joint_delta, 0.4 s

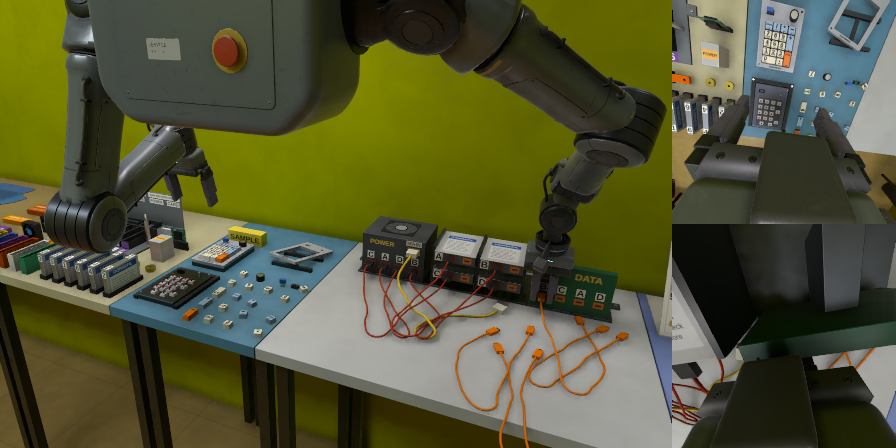R joints 45 50 -73 63 -51 -15 93, 501 -441 45, 15 0 -99, -1 -100 0, 22. L joints -23 1 11 137 39 -102 -46, 305 350 223, 26 0 -97, 0 -100 0, 94. Torso joints 610. Base. Camera -579 -399 593, 85 37 -36, 40 -92 1

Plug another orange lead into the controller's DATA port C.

R484543513580489479536500 L499500500500500500500500 B500500500
